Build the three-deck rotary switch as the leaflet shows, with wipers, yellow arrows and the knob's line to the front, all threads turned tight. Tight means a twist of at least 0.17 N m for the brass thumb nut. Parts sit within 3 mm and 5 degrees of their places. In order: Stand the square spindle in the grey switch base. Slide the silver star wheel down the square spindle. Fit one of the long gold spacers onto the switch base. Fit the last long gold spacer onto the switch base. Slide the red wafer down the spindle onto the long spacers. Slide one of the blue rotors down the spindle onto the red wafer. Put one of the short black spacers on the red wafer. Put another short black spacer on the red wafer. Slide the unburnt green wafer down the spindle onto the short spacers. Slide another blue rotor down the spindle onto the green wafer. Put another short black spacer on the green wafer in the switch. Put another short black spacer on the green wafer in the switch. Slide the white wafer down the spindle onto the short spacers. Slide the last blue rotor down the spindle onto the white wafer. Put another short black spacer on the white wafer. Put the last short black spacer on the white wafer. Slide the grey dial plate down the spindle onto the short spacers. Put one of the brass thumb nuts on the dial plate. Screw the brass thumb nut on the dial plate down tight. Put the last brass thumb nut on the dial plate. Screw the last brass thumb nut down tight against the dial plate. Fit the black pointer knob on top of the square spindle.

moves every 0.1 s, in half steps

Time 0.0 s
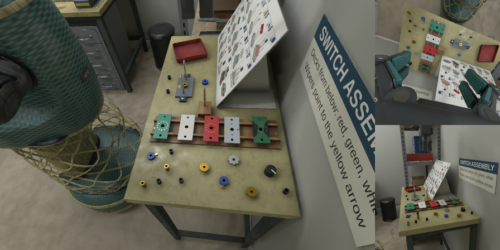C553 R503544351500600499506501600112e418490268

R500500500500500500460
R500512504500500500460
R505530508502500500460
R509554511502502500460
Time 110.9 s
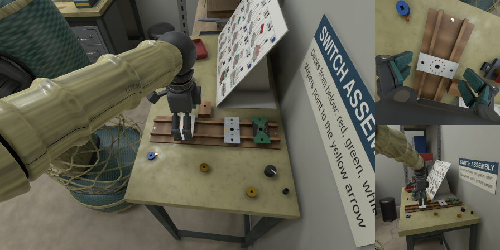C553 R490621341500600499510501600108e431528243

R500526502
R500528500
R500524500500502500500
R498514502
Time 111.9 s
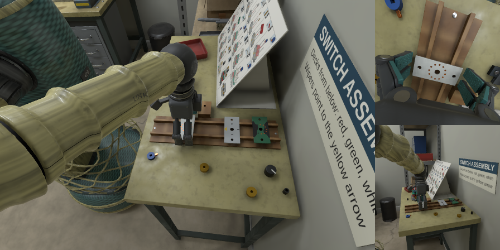C553 R490628341500600499511501599108e433530244

hold
hold
hold
hold
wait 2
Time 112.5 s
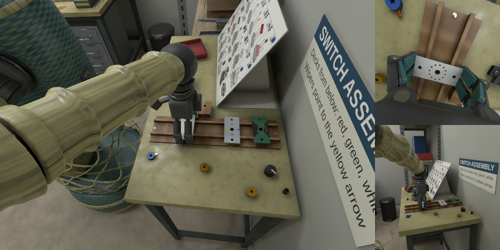C553 R490628341500600499511501599093e433530244

R500480500e494496499
R500456502e488490497
R499430508e484478502
R500416516e485466510
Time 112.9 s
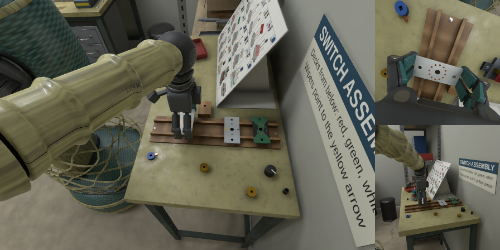C553 R490619342500600499511501599093e431527244

R500416536e499460524
R498426557e515454541
R496444575e528452555
R496456587e539456564
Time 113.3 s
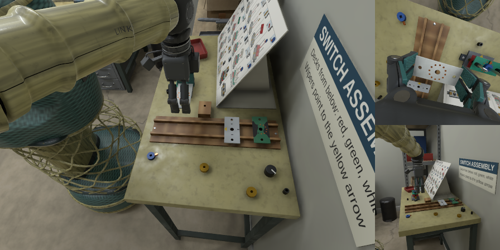C553 R490604351500600499511501599093e433517252

R496468591e542460568
R496474593e542462572
R494478595e543466576
R494484595e543472576
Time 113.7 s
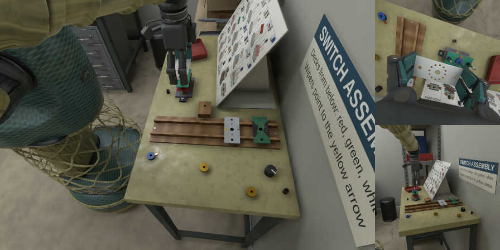C553 R489597371500600498511502599093e442508268

R496508587e544482574
R498532573e545496565
R499542542
R498540514
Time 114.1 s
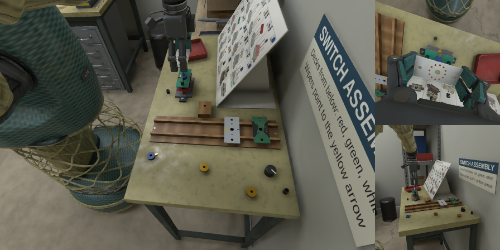C553 R488601389500600498511502599093e451506282

R498524500
R500508500500500500500
hold
hold
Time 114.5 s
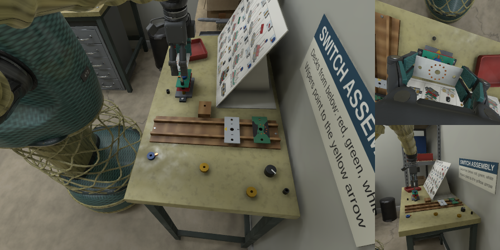C553 R488604390500600499511501599093e453507283

R500504498500498500500
R500508498
R500510498500498500500
R500508500
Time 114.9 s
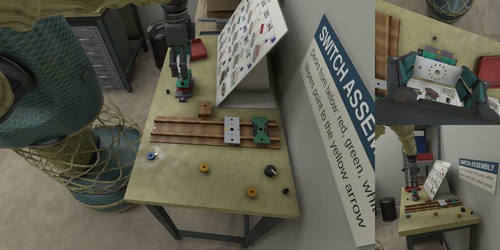C553 R488606389500600499510501600093e453507283

R500510500
R500514500e508510499
R500514500
R500512500
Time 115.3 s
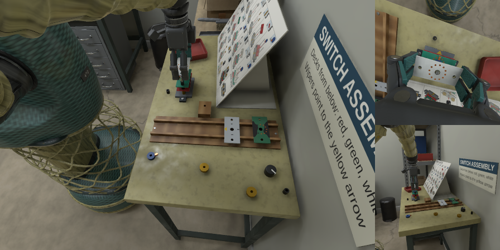C553 R488609389500600499509501600093e454509283

R500508502
hold
hold
hold
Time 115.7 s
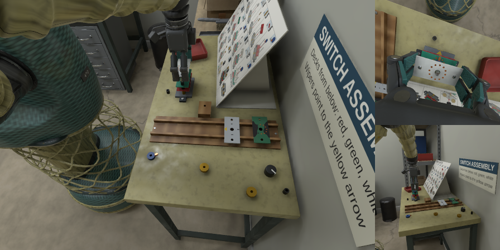C553 R488610389500600499509501600093e455509283

R500514500
R500528500
R500530500
R500524500500500500510e512514501
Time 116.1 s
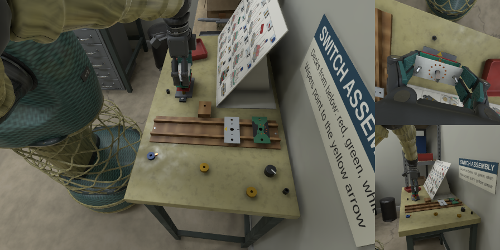C553 R488615389500600498509501600094e456510284

R500514500500500500509
hold
hold
hold
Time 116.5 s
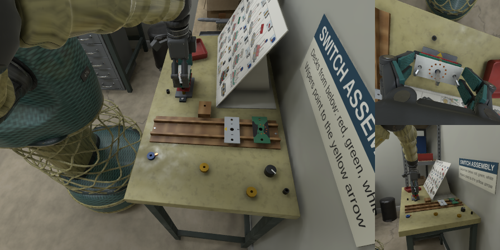C553 R488616389500600499509501600103e457511284

hold
hold
hold
hold
R500476500
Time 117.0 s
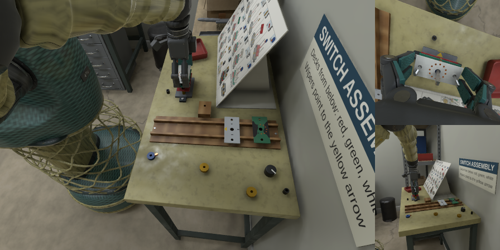C553 R488616389500600499509501600102e457511284

R498446500500500500460
R496418496500504500460e466474484
R494408485500510500460e457474473
R484436449500520502470e444480450
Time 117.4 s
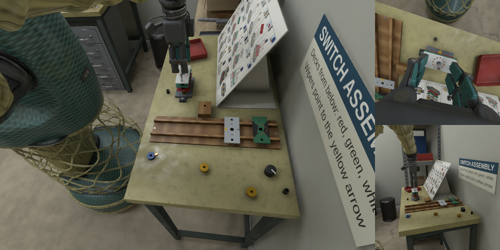C553 R487600387500600499513501599052e450506280

R473474418500530500500e434492427
R468504407500536500500e435504423
R470516411498538500500e440510428
R473522416498538502500e442514434
